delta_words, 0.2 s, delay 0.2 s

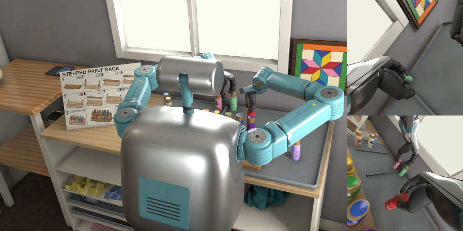R 253 902 1469, -6 100 1, -5 -1 100, 21, tips 15 29 124, 24 64 125, 6 66 125. L 168 913 1629, 0 100 -2, -70 -1 -71, 39, tips 15 -20 125, 24 -74 125, 6 -74 125. Base. Camera 1082, -5 53 85, 100 10 0

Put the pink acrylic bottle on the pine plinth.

R left 94 up 30 away 29 tipaway 1 cw 2 tipleft 2 close 15t501510497i499496499m500494498 L left 28 down 23 away 86 tipaway 1 open 1t500500500i500500500m500500500 B500500500
